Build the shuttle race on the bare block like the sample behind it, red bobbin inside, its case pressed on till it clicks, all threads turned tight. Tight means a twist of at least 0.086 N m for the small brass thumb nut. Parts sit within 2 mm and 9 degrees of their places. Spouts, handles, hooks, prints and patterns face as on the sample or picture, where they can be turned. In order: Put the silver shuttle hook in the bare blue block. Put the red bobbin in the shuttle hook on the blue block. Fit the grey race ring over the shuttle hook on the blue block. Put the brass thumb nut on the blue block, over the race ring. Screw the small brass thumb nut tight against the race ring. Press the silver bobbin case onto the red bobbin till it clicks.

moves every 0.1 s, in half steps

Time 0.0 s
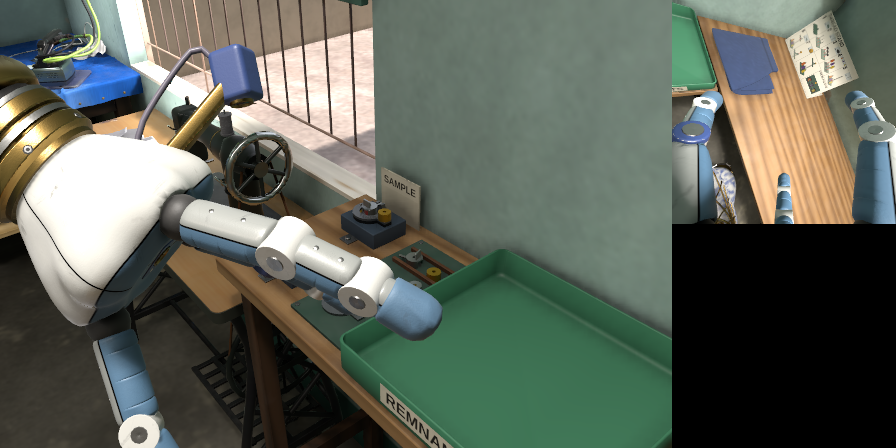C532 R493558303576559474484479404142t500418647i571541647m429541647e364514329

hold
B503501500
B510505500
B520511500
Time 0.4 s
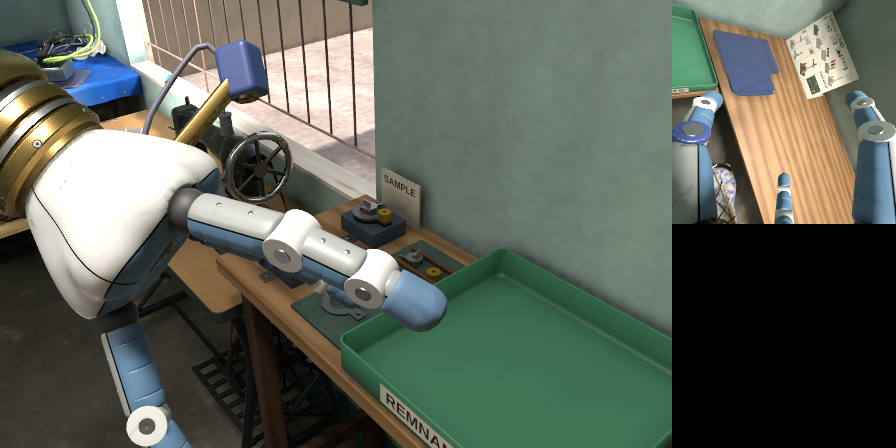C532 R494557306577559475484479404142t500418647i571541647m429541647e365514331

B529516501
B537519501
B542521501
B545523501
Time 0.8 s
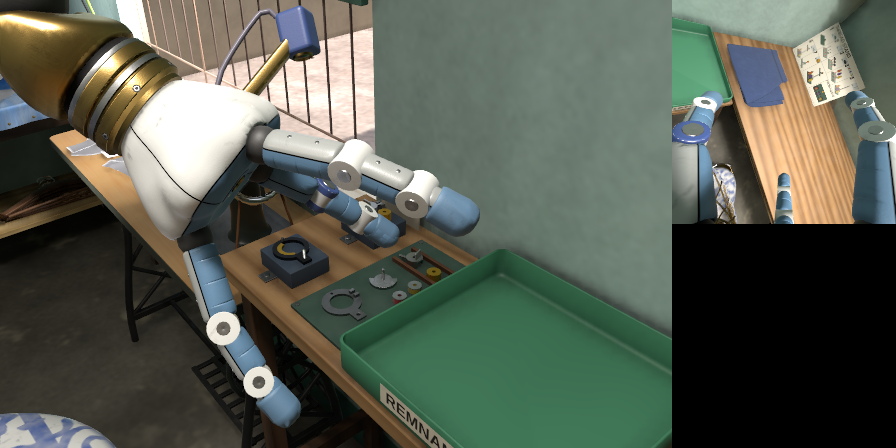C532 R501558323577559475484479404142t500418647i571541647m429541647e371514346

B544523501
B542522501
B536518500
B528514500
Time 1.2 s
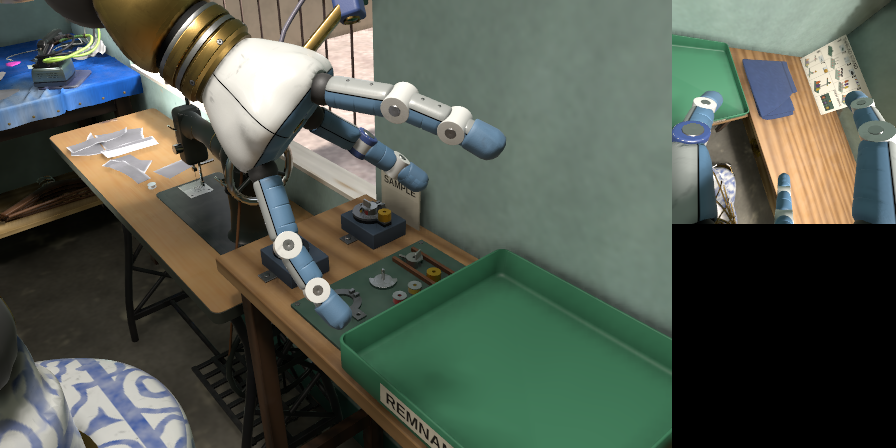C532 R508558341577559475484479404142t500418647i571541647m429541647e378514365

B520510500
B510506501
hold
hold
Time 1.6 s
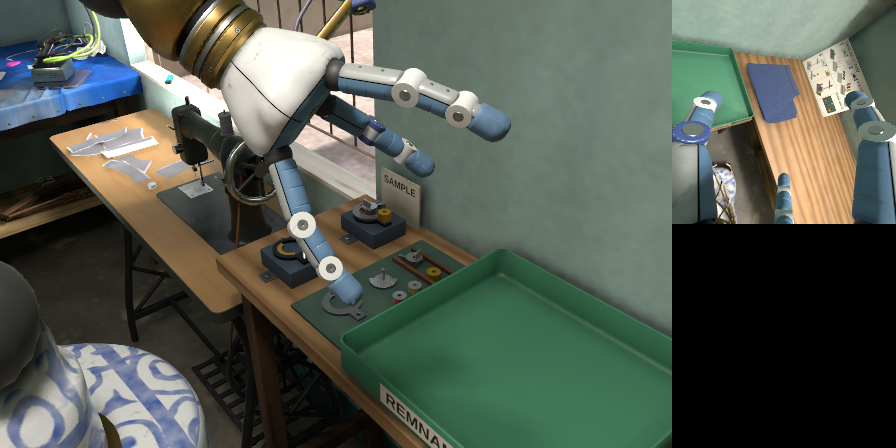C532 R509557345577559475485479403142t500418647i571541647m429541647e380514371

hold
hold
hold
hold
R500498497
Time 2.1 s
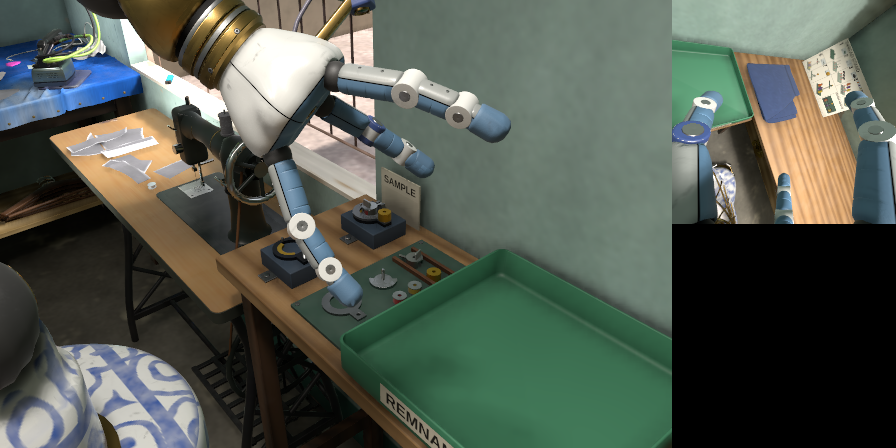C532 R509557345577559475485479403142t500418647i571541647m429541647e380514370

R502496490498502501500
R507492477494502502500e511488494
R510486461491504505500e517480486
R510480443489506506500e523474481
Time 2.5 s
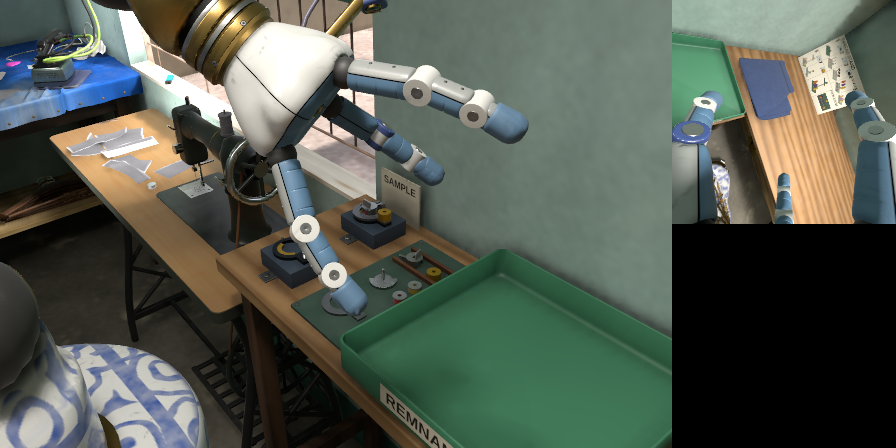C532 R510555338575560471483474405142t500418647i571541647m429541647e383511369

R513476425485510507500e532470479
R514474406481512508500e539466476
R516472386478514511500e547464469
R524474377475512513500e558458460
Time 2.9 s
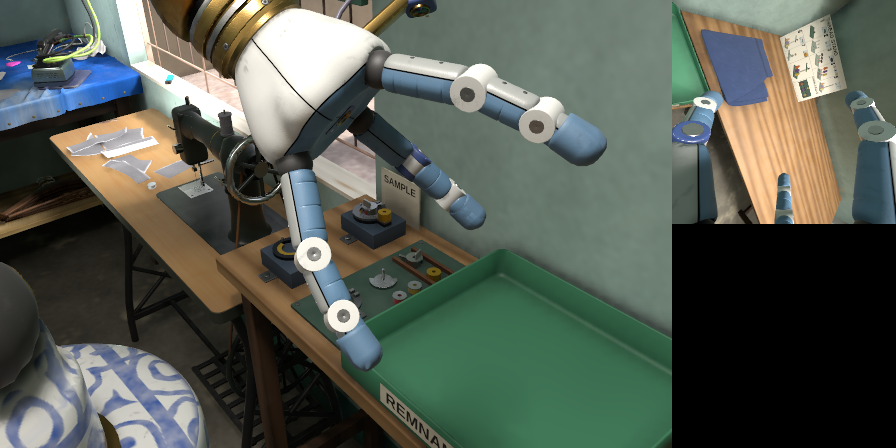C532 R513550317567560457479461411142t500418647i571541647m429541647e391504362

R552492424477492516500e569452439
R581526524486460521500e571454419
R498498501500500500500
R500498500
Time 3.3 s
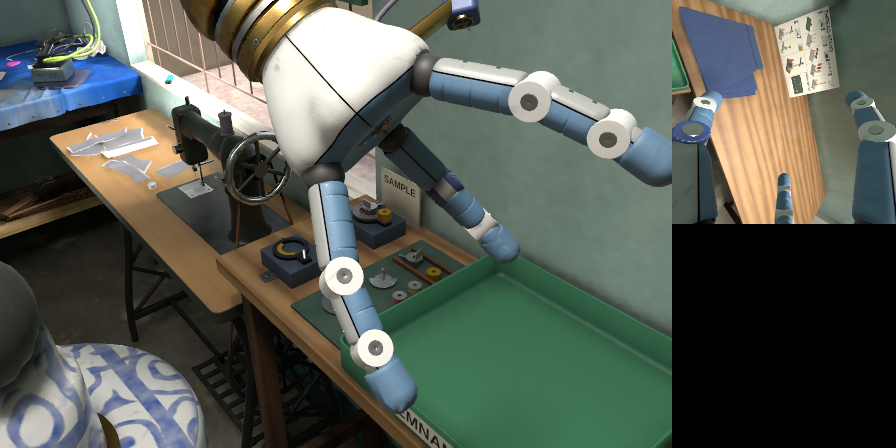C532 R516549311565561455482455413142t500418647i571541647m429541647e397499357

hold
hold
R500500500
Rt500501500i499500500m501500500
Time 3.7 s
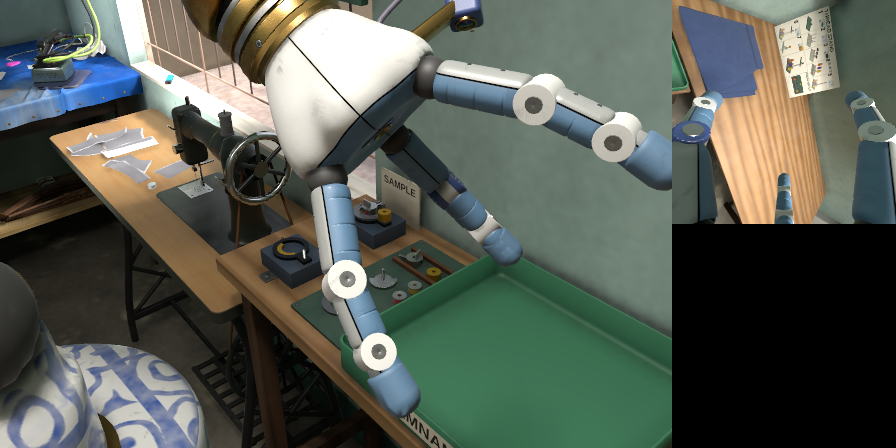C532 R517549311566561455482455413142t500418647i571541647m429541647e397499356

R505504503500498503500t500507500i494497500m506497500
R512510511498494507500t500512500i490494500m510494500
R526520523497486513500t500511500i491494500m509494500
R541530534496476521500t500509499i491495499m509495499
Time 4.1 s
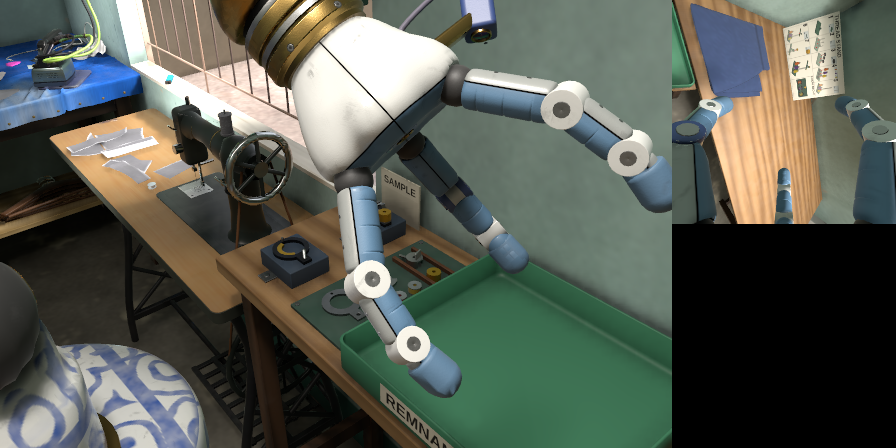C532 R519551314565563458488453412125t500429647i561535647m439535647e400498354

R552544551496466527500t500506500i491495500m509495500
R559554566494458531500t500505500i490495500m510495500
R560560580494452531500t500505500i490494500m510494500
R556560591494448528500t500507500i490494500m510494500
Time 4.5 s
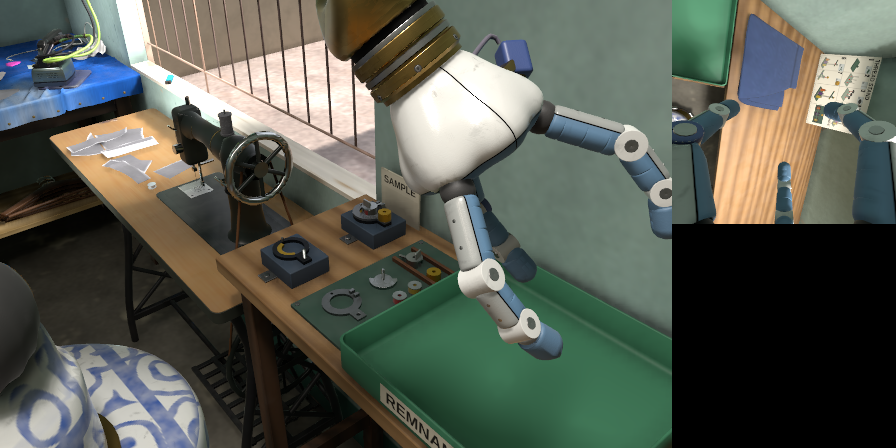C532 R532564330559577475529451418100t500438647i548528647m452528647e415492344

R548560597495446525500t500508500i490494500m510494500
R539560602495446522500t500508500i490494500m510494500
R530560607497448518500t500508500i490494500m510494500
R522556609497448515500t500508500i490494500m510494500
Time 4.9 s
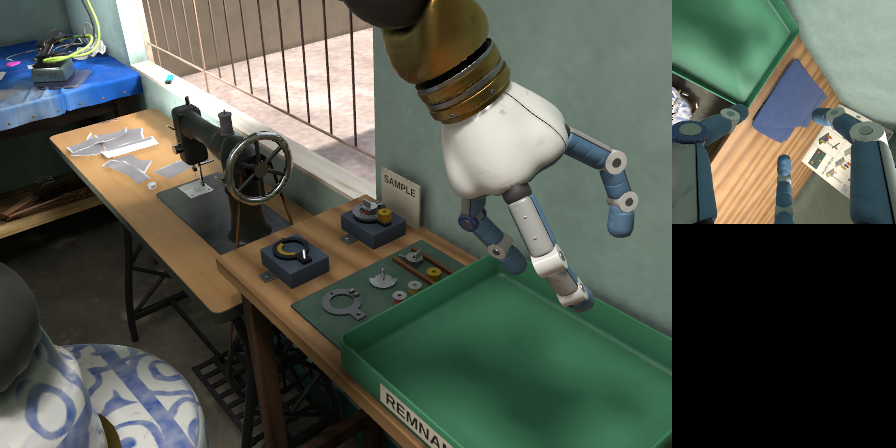C532 R540577352553585493564455438075t500448647i537521647m463521647e433492337

R513554611497448513500t500508500i489494500m511494500
R504554613499450511500t500511500i489494500m511494500
R495552615498452510500t500512500i489494500m511494500
R485552615496452508500t500512500i489494500m511493500
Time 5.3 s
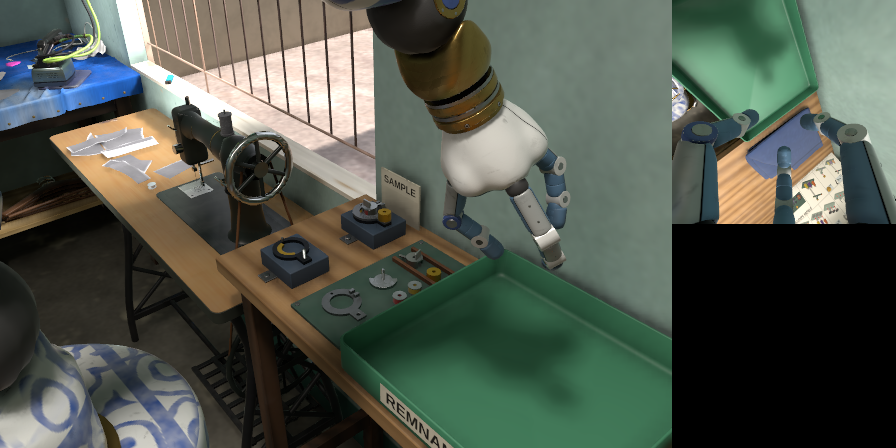C532 R539588377545589508585460467047t500461647i524514647m476514647e447494337

R476550613497454505500t500512500i490494500m510494500
R469548611498456504500t500512500i495497500m505497500
R460546610498456504500t500513500i496497500m504498500e548518515
R454546608498458504500t500510500i498498499m502499499e546520519
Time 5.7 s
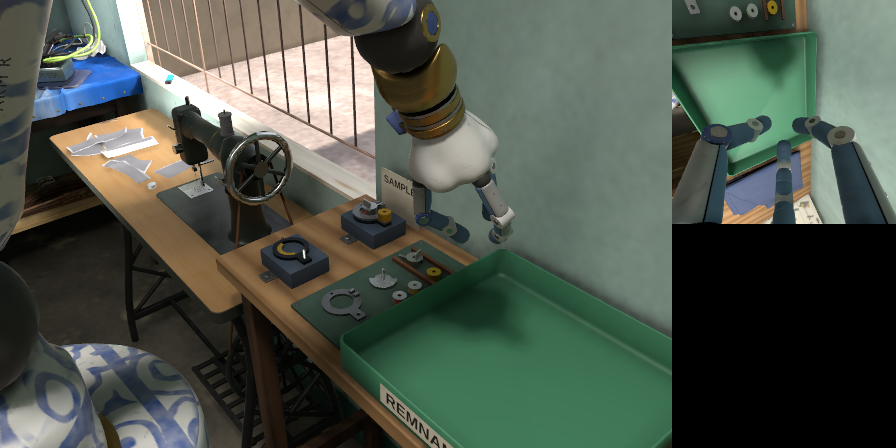C532 R532598400538591519592462497025t500477647i517510647m483510647e457498340

R447544603498460501500t500511495i483490491m517490491
R440542601498460501500t500503500i499500500m501499500
R433542596498460501500t500506498i494497497m506497497
R433540588498462501500t500496502i507504503m493504503
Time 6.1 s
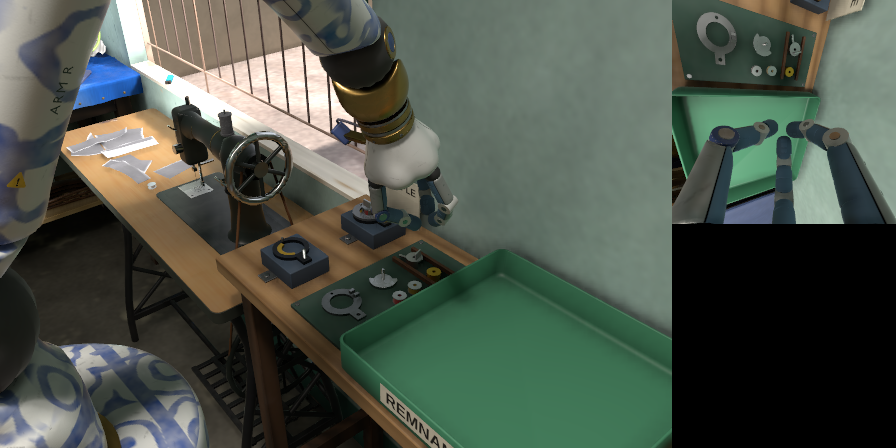C532 R518607421531591527590463524009t500485645i510506644m491506644e464502347

R437534575500468500500t500499501i505503502m495503502
R443526560500474500500
R458518540500482500500
R473512524500488500500
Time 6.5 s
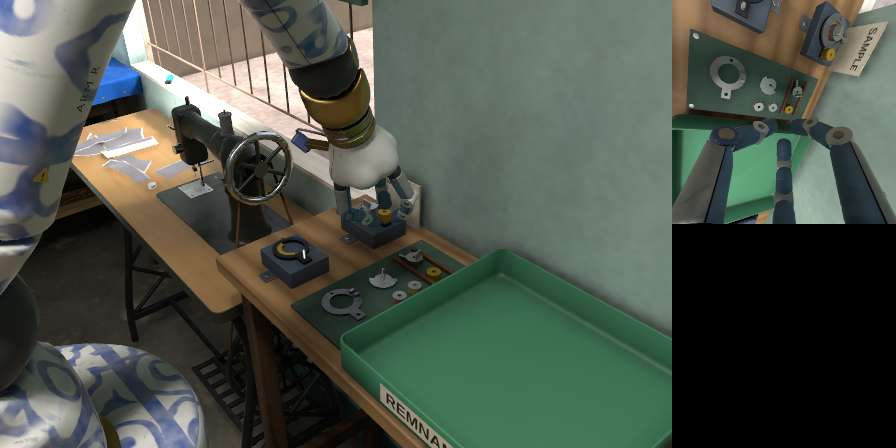C532 R507613433526591531584463539018t500482646i515509646m485509646e466504355

R486506511500494500500e505504503
R494502505e504504499
Re503502497
hold
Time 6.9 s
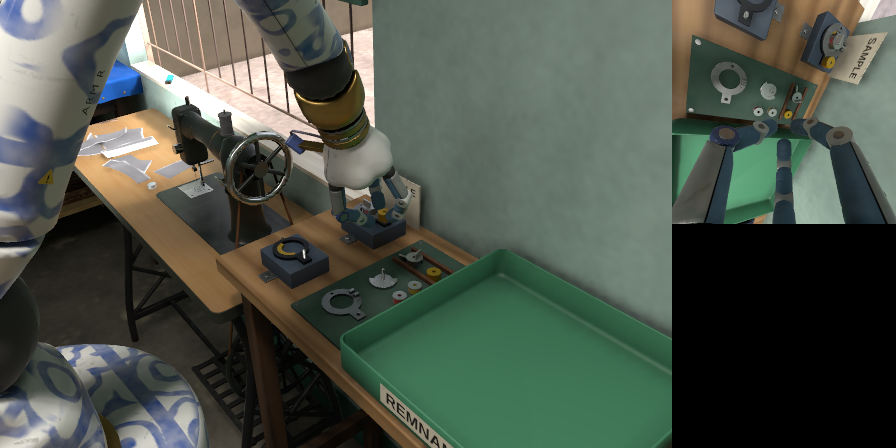C532 R506613434525591532583463541018t500482646i515509646m485509646e467505355

hold
R501506502497496500500
R501514504493490501500
R503528510484480505500
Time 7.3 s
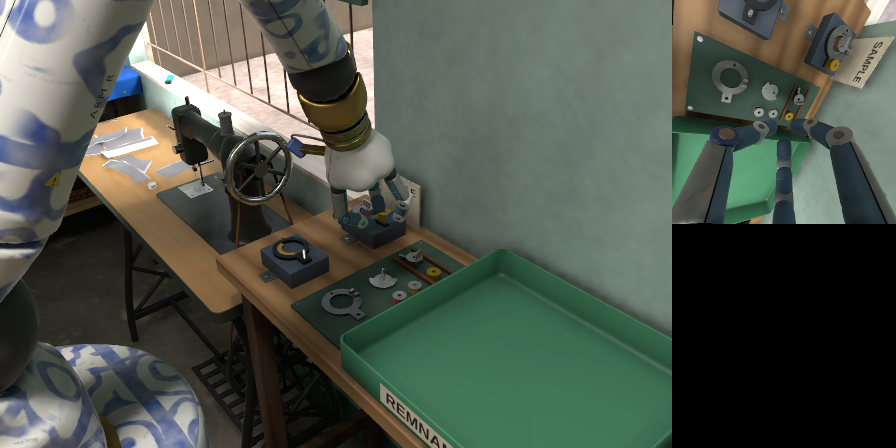C532 R506615435523593529581465546018t500482646i515509646m485509646e469506356

R507544518472468510500
R509562524465458513500
R509572526461450516500
R507570525467454517500
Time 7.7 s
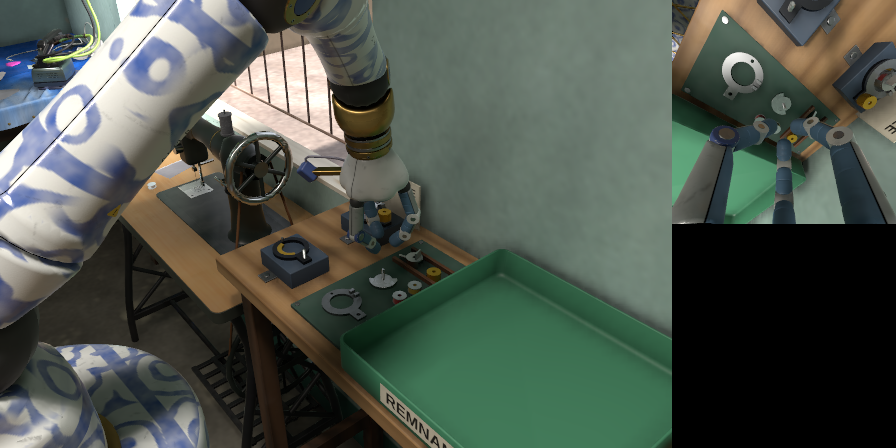C532 R507629439507599510564488576018t500482646i515509646m485509646e484522364

R505562519476464515500
R503546510485478510500
R501530504493488504500
R500516500
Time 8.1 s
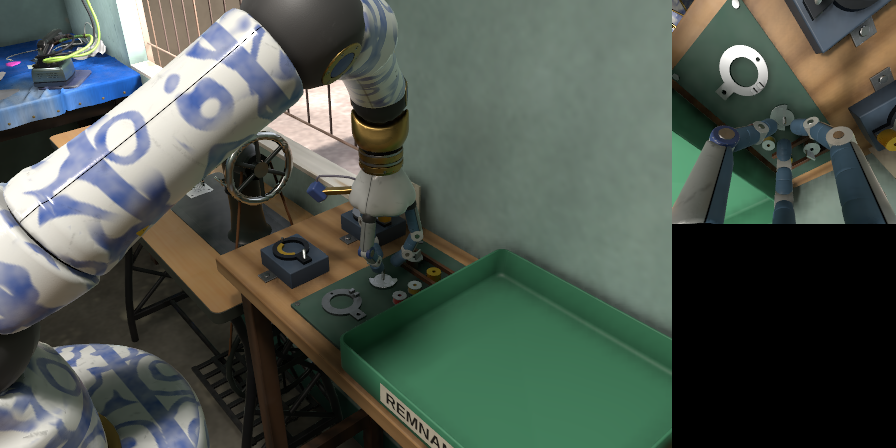C532 R508637441500600501552499585018t500482646i515509646m485509646e490535372

hold
hold
R500498500
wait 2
R500502500
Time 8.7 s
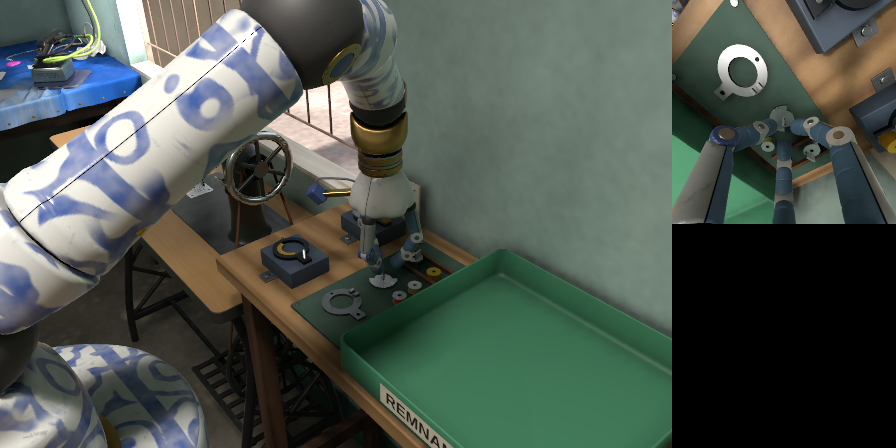C532 R508638441500600501552499585018t500482646i515509646m485509646e490535372

R500506500501500502500e509510498
R500512500
R500516500
R498516501
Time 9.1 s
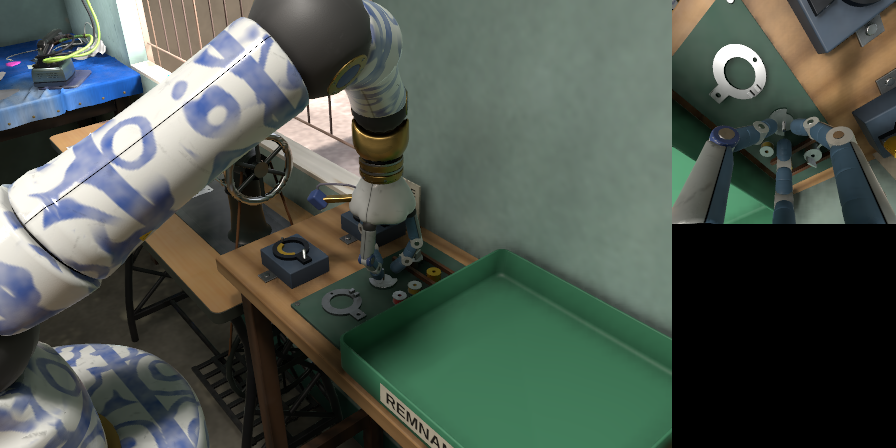C532 R508640441500600501552499585018t500482646i515509646m485509646e491537372

R500516500
R500514500
R500508500
hold
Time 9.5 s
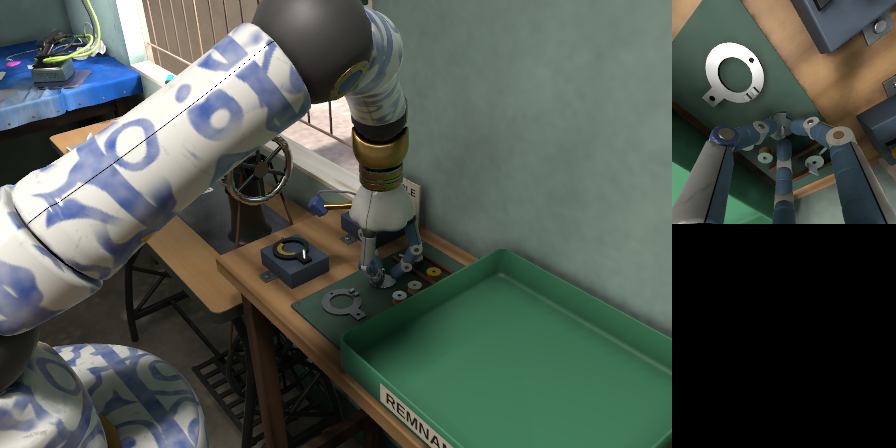C532 R508643441500600501553499585018t500482646i515509646m485509646e491539373

R500500500
R500500500
hold
Rt500502500i498499500m502499500
Rt500505500i496498500m504498500
hold
Rt500505500i496498500m504498500
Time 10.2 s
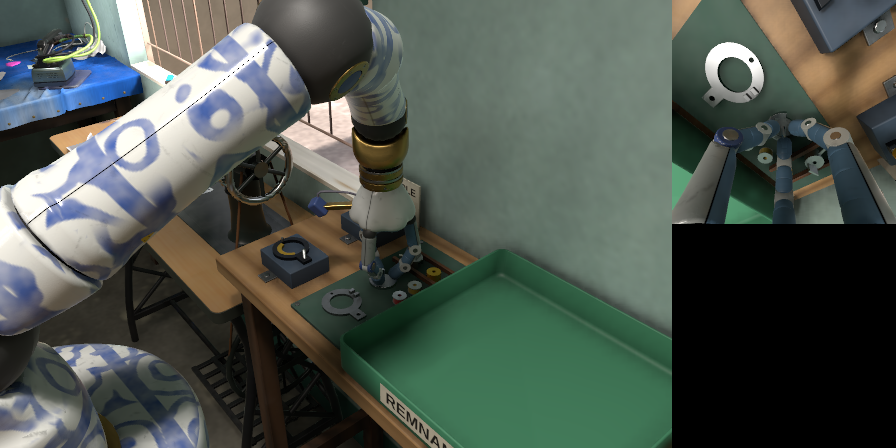C532 R508643441500600501553499585012t500486646i512507646m488507646e491539373

Rt500504500i496498500m504498500
Rt500504500i496498500m504497500
Rt500505500i496497500m504497500
Rt500505500i496497500m504497500
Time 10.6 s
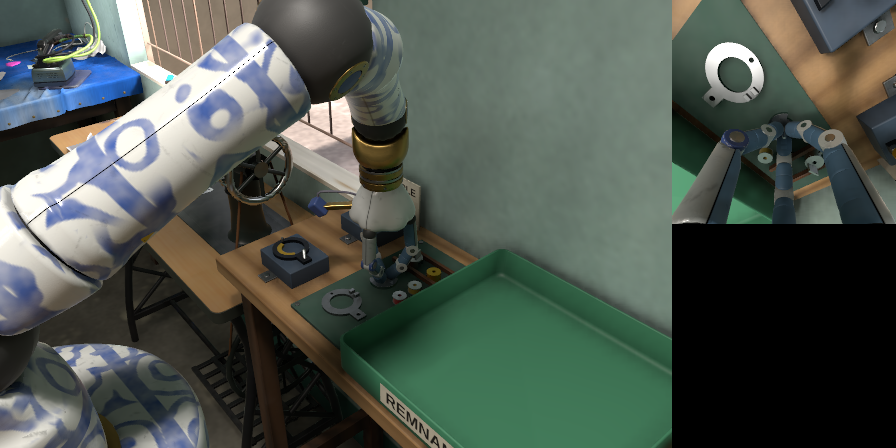C532 R508643441500600501553499585003t500491647i508505647m492505647e491539373

Rt500502499i497498498m503498498
Rt500506496i491495494m509495494
Rt500511493i486491490m514492490
Rt500513492i484491489m516491489
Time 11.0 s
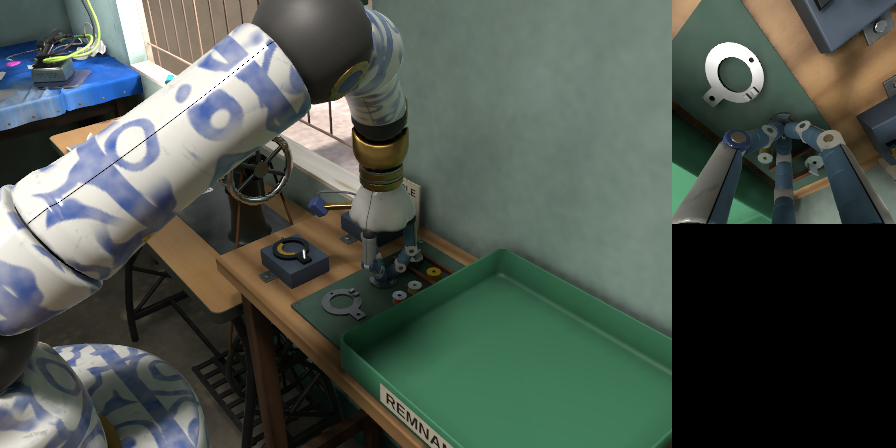C532 R508643441500600501553499585000t500492646i507504646m493504646e491539373

Rt500512493
Ri485491490m515492490
hold
hold
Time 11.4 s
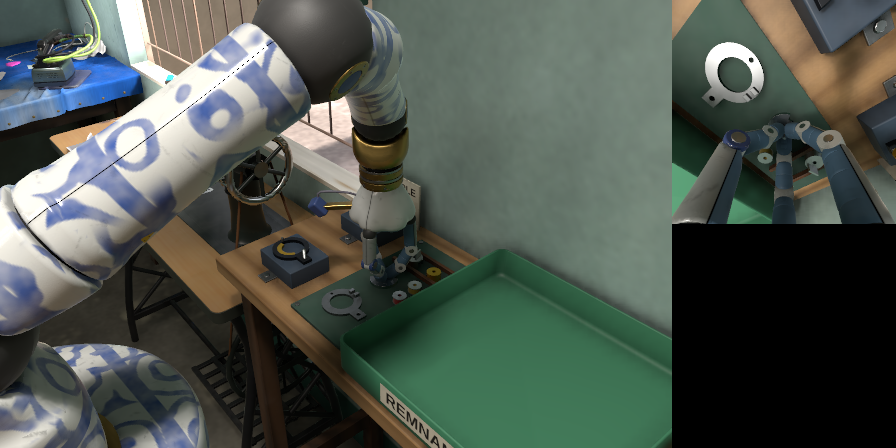C532 R508643441500600501553499585000t500493646i507504646m494504646e491539373

R500492500
R500484500
R500468500
R500456500498498501500
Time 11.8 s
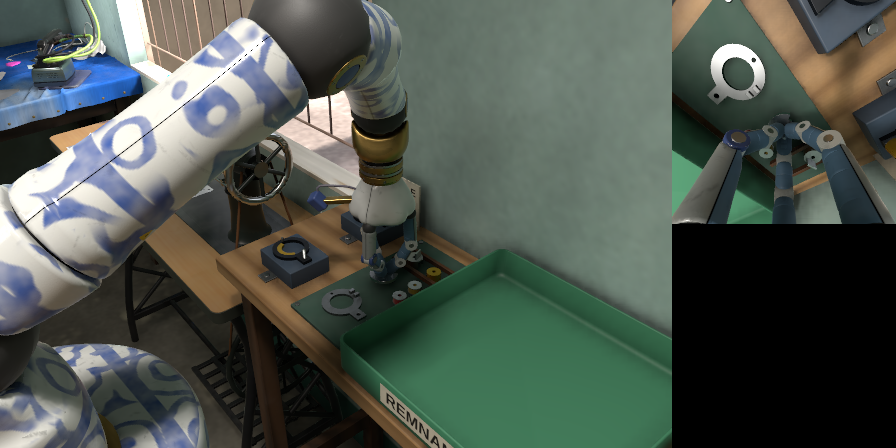C532 R508640441500600502553499585000t500493646i507504646m494504646e491537372

R494450502498488501500
R488454507500474503500
R478466511498452504500e503500495
R470480514497432505500e508512501
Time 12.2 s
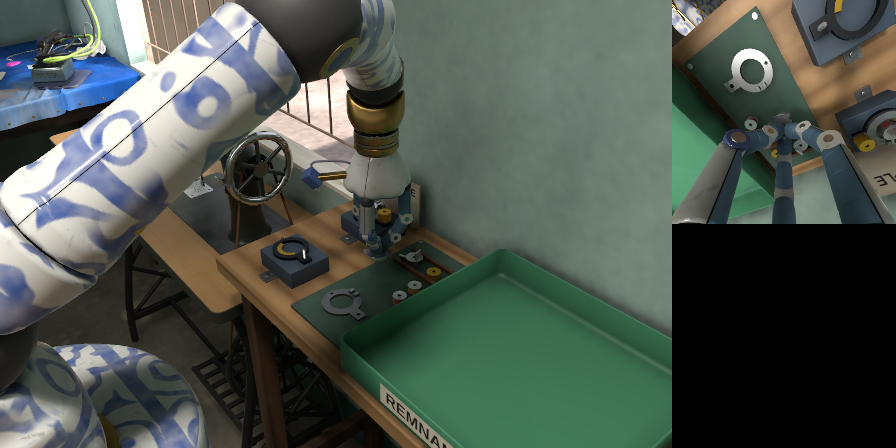C532 R505630442498600501534500594000t500493646i507504646m494504646e490534370

R463492518496416508500e508522509
R455498521498404510500e507526515
R454500522499400511500e508530516
R454500522500400513500e507530518
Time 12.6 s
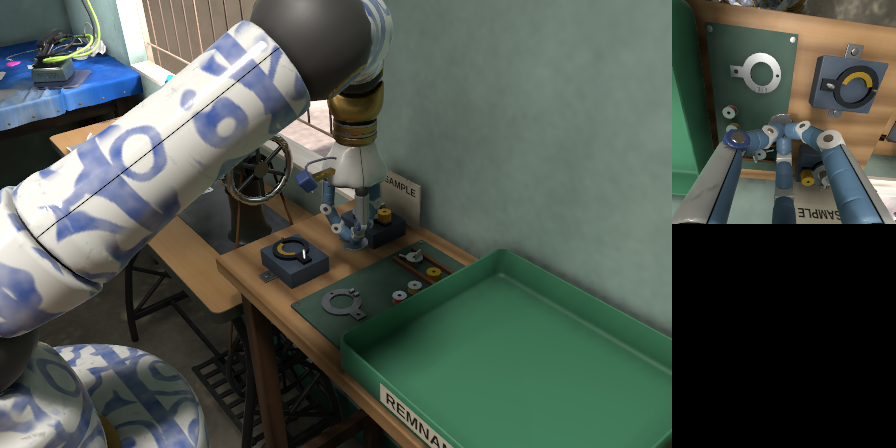C532 R496629446493600497469501595000t500493646i507504646m494504646e491539373

R454502522502400512500e505532519
R454502522503400513500e504532520
R454500522504402515500e502532522
R455500521505402516500e501532523
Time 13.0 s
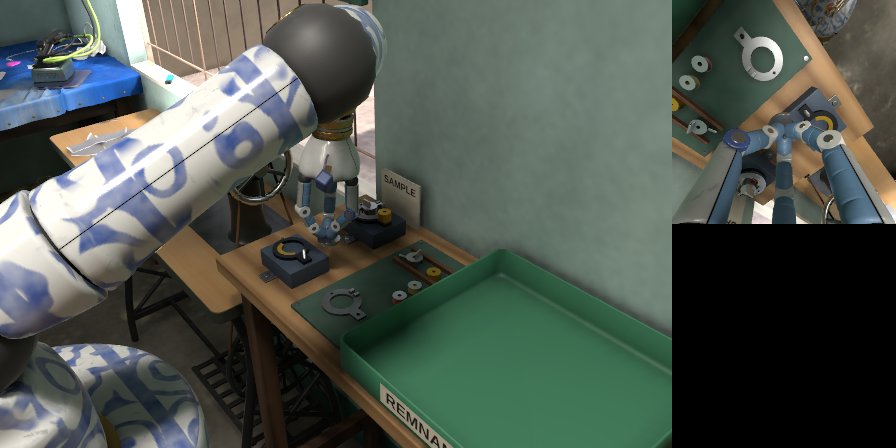C532 R486629451488599493414493550000t500493646i507504646m494504646e492545377

R455500521507402515500e499532524
R455500521507406515500e496532524
R463502518507422515500
R472504513504440512500
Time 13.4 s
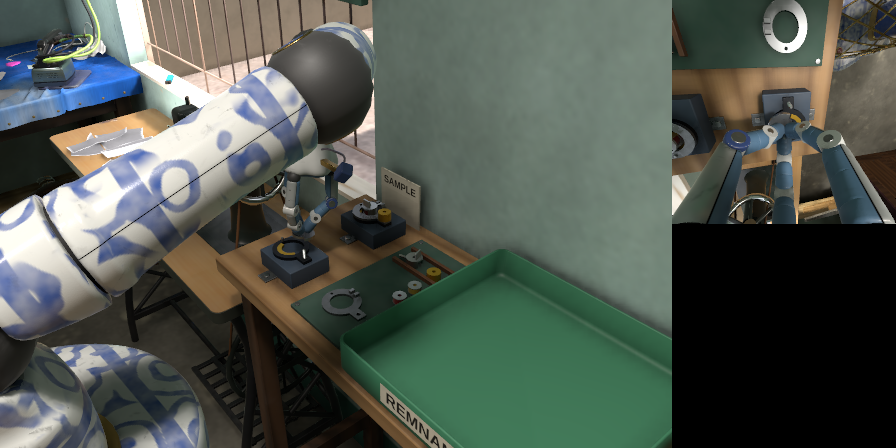C532 R477629455484598489403483485000t500493646i507504646m494504646e492552382

R482508507504462507500
R490514503503480503500
R497516500
R500514500
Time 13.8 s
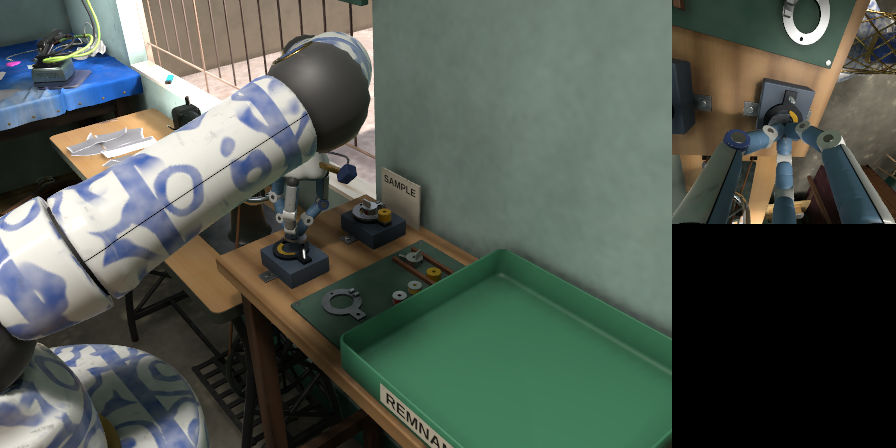C532 R474632456483598488408480467000t500493646i507504646m494504646e491555384

R500508500501500502500
hold
hold
hold
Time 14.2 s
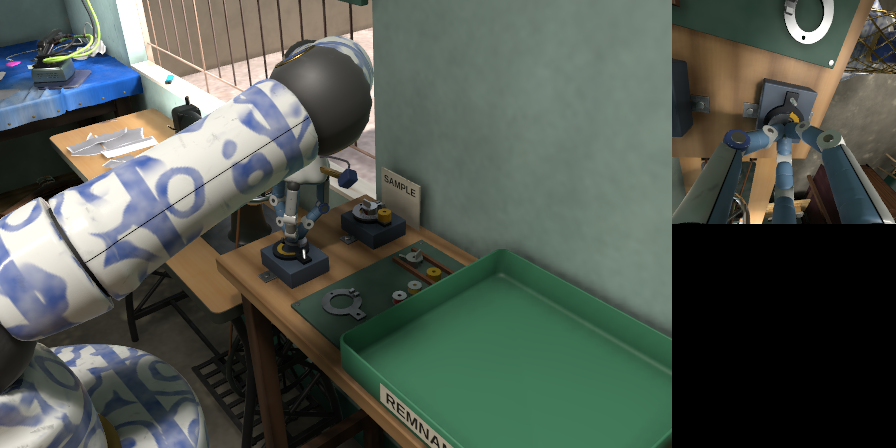C532 R474633456482598489408480467000t500493646i507504646m494504646e491555384

R494504499
R489510499500502500500
R490510500
R497506503
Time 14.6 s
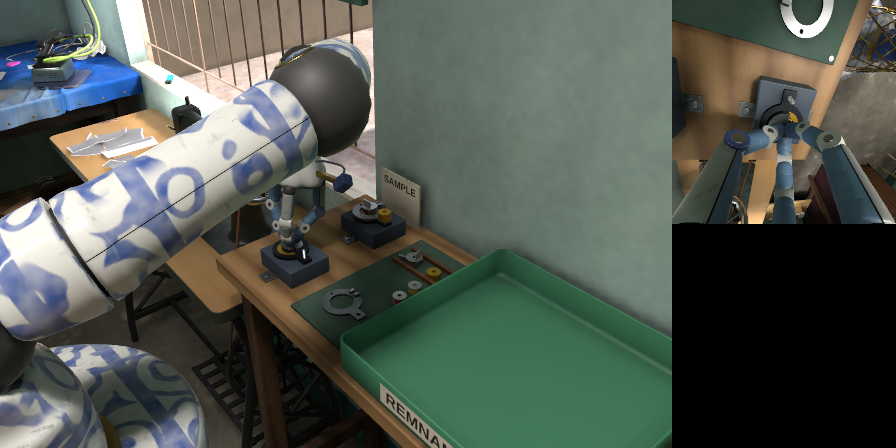C532 R473635456482598489408480468000t500493646i507504646m494504646e491556384

R503502503
R505502503
R505502503502500499500
R501502502502500496500
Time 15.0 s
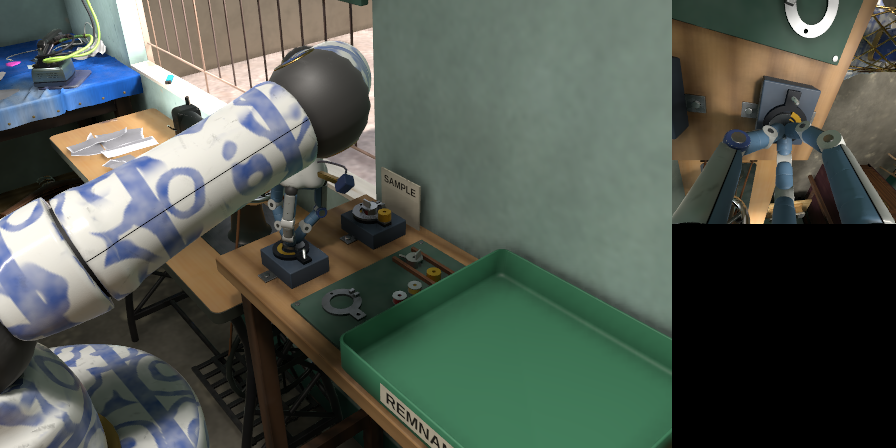C532 R474635457483598489407480468000t500493646i507505646m494504646e491556384

R500502500506500492500
R499502498510500490500
R497504497510500487500
R496504498510500484500
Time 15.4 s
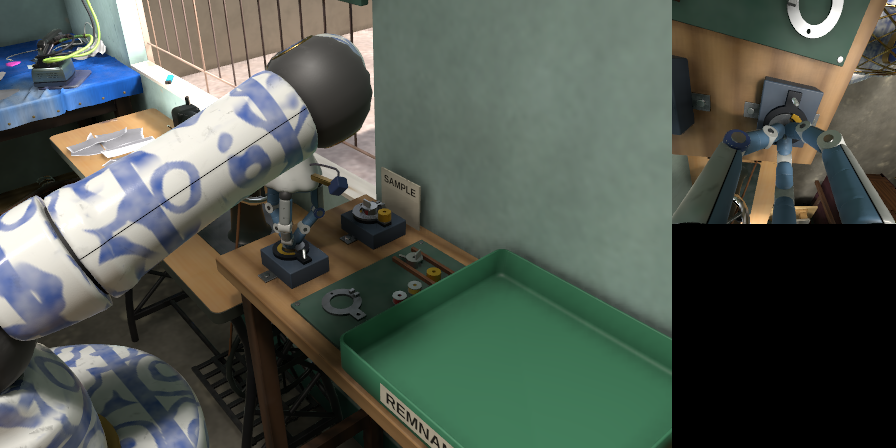C532 R473636456491599495406490467000t500493646i507505646m494504646e492553382

R495502497511500486500
R493502495511500486500e503482487
Re502490490
R499500498503500497500
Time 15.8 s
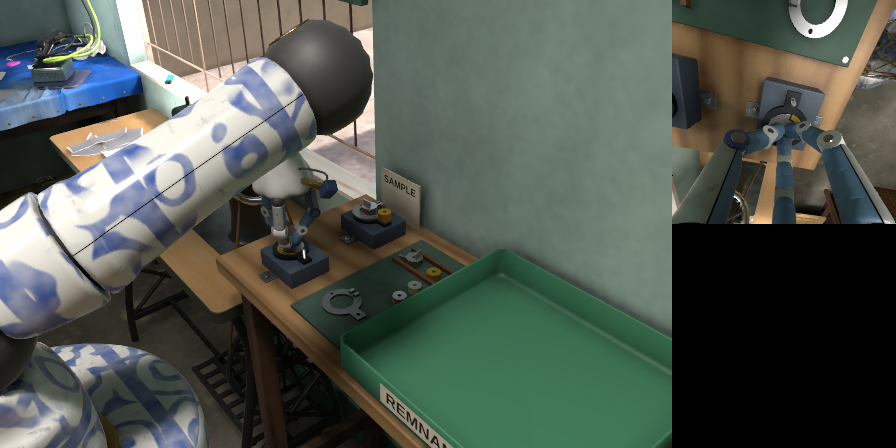C532 R472637456499600501406500467000t500493646i507505646m494504646e492549380

R500500500
hold
Rt500508496i489493493m511493493
Rt500503499i496497498m504498498
Rt500499500i501500500m500501500
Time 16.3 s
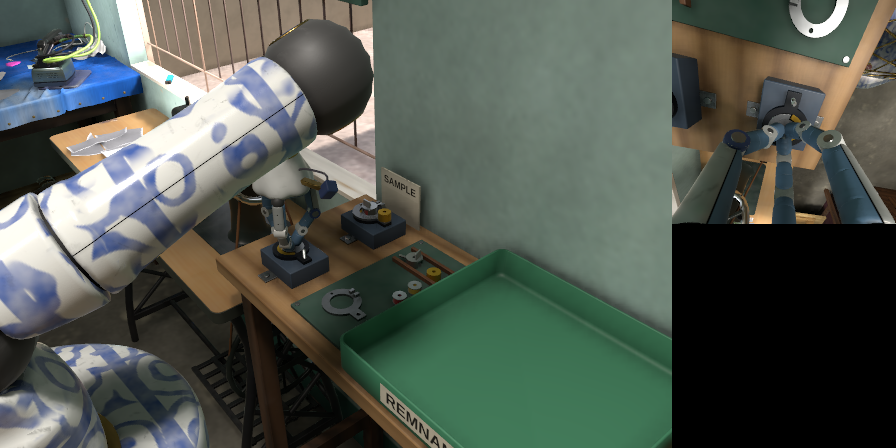C532 R472637456499600502406500467000t500492646i507505646m493504646e492549380

Ri501501500m499501500
Rt500499499i501501499m499501499
Rt500498499i502501499m498501499
Rt500494500i505503500m495503500
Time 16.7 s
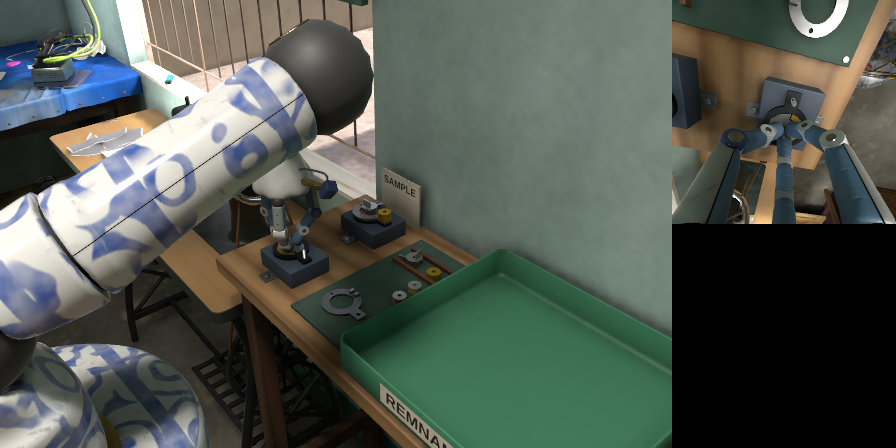C532 R472637456499600502406500467004t500490646i509506646m491505646e492549380

Rt500488501i510505501m490506501
Rt500488501i510505501m489506501
hold
Ri504502500m491505502
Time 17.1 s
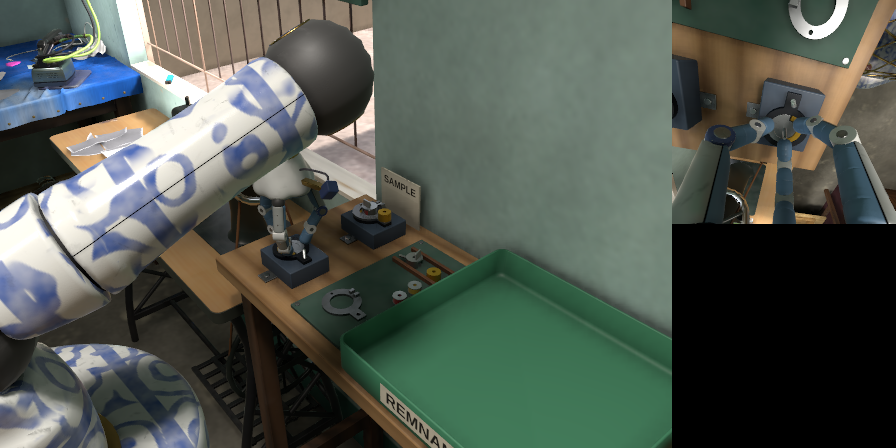C532 R473637455499600501406500467024t500478647i519511647m486509645e492549380

Rm490505502
Rt500499500m489505503
Rm488506503
Ri502501500m487506503
Rm486507504
Rm485507504
Ri501500501m484507505
R495492504m483508505
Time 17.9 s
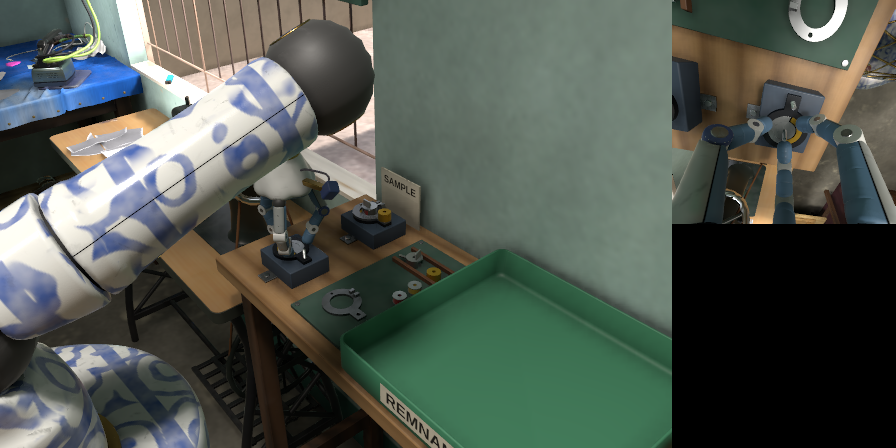C532 R473637455500600501406500467029t500476647i521512646m484510644e492549380

R495484504m482508505
R495474504m482509505
R502470499500502500500i499500500
R517472489500506500500m505498499
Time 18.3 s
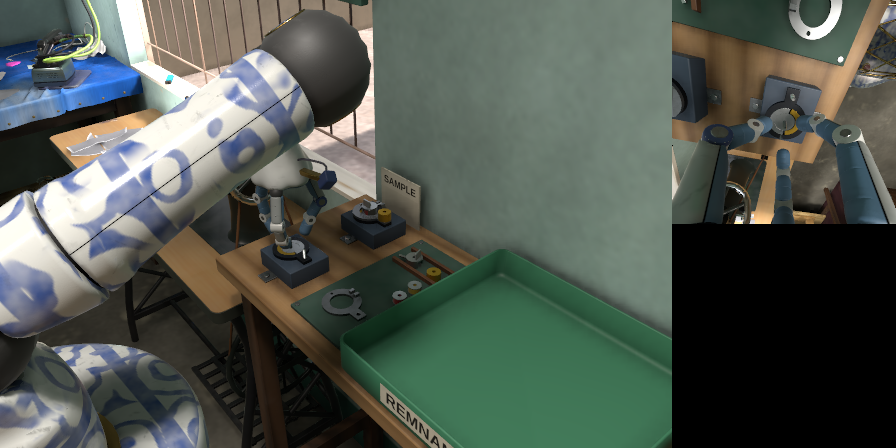C532 R472632456499600502406500467041t500476647i521512647m467518650e491546379

R531480478500510500500m511495498
R550490467500514500500m511495497
R564496455498518501500m507497498e525496451
R574500448498522501500e527498444
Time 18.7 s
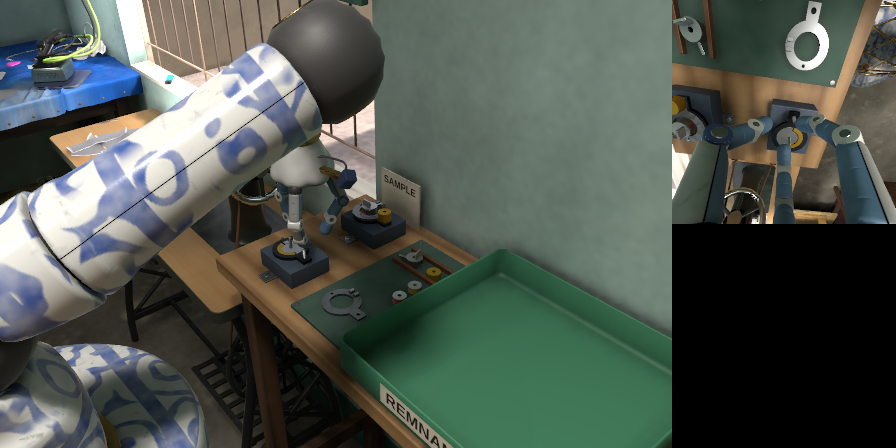C532 R482629449499600502403500477033t500476647i521512647m478513647e495543371

R579500446500524500500e526496443
R579498446500524500500
R579500446498524501500
R575508449498522501500
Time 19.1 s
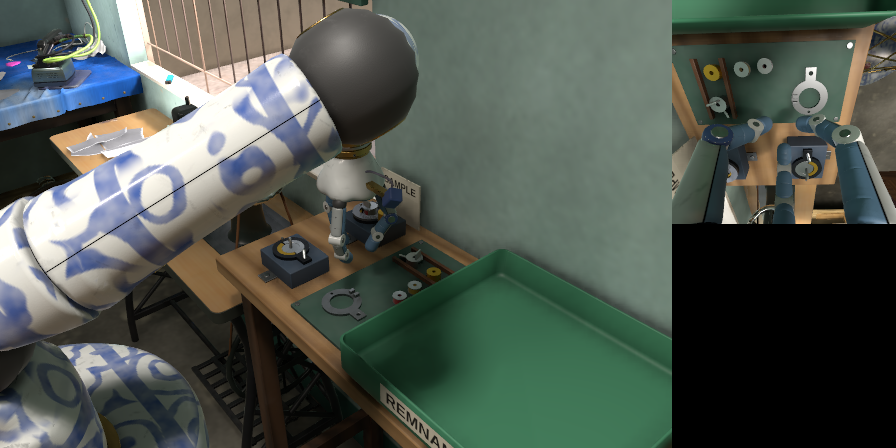C532 R499629438499600502400499494032t500476647i521512647m479512647e499542359

R569516454500520500500
R552526463499516498500e514516470
R535532474499512498500
R520530486
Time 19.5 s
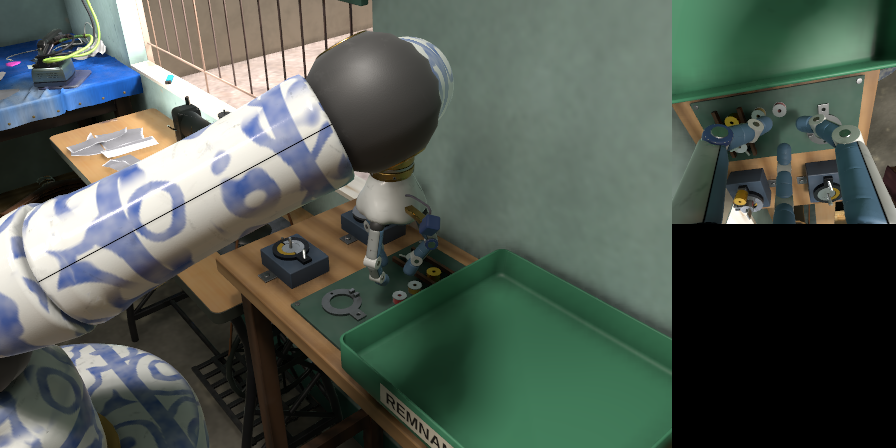C532 R510633430499600501400499505032t500476647i521512647m479512647e502545353

R508520494
R502508499
hold
hold
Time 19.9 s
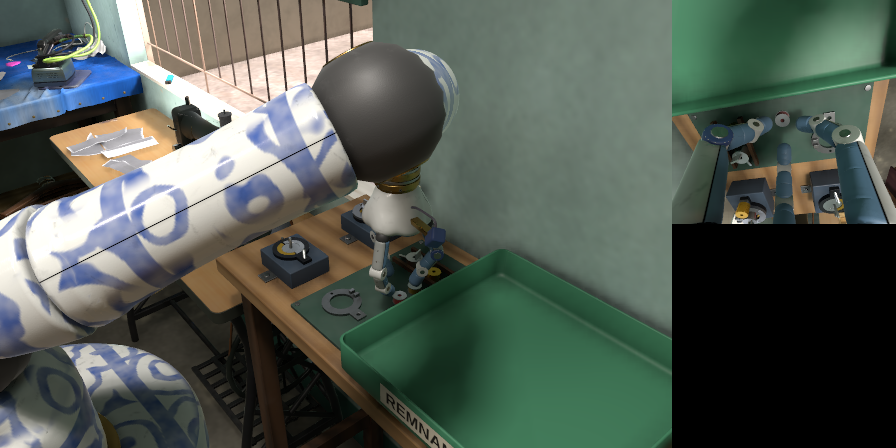C532 R512637429499600501400499507032t500476647i521512647m479512647e503546353

R500504500
R503510500
R503516500
R502520499
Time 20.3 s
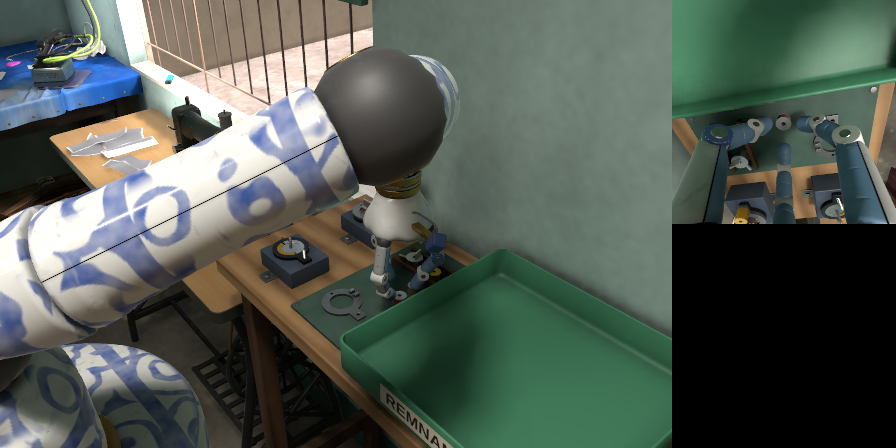C532 R512639429499600501400499507032t500476647i521512647m479512647e503547353

R502524499
R500524500
R500518500
R500512500
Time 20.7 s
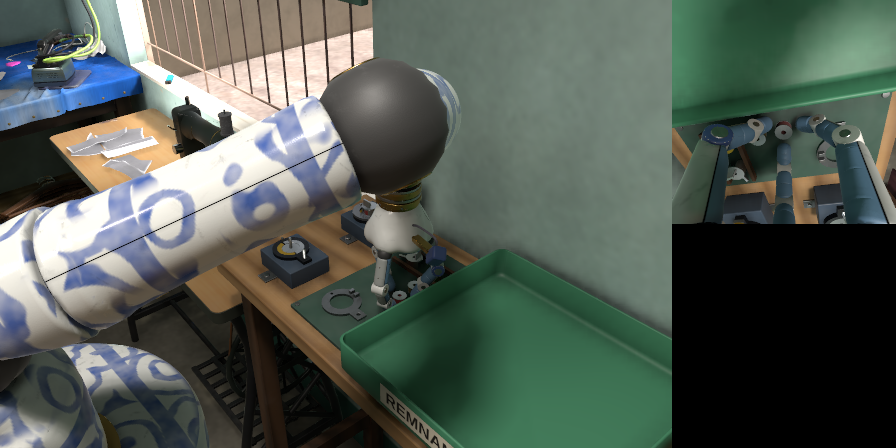C532 R513644429499600501400499507032t500476647i521512647m479512647e504550354

hold
hold
Rt500505500i495497500m504498500
hold
Rt500505500m504498500
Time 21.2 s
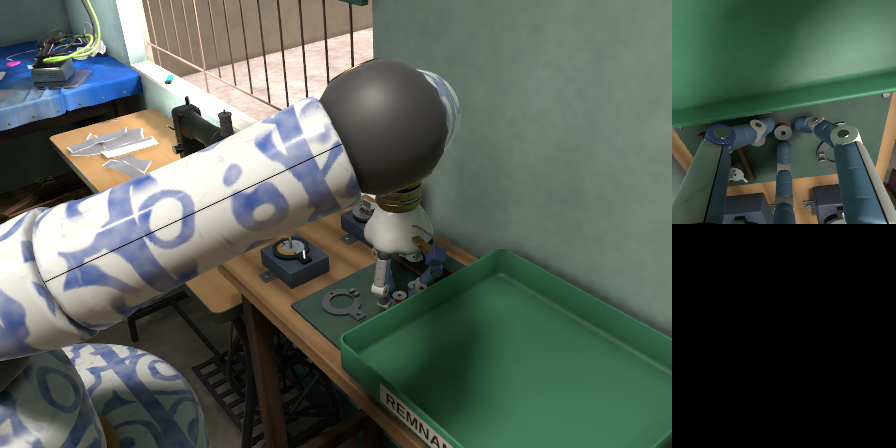C532 R513644429499600501400499507026t500480647i518511647m481511647e504550354

Rt500505500i495497500m504497500
Rt500505500i495497500m504497500
Rt500505500i495497500m504497500
Rt500501500i499499500m501500500
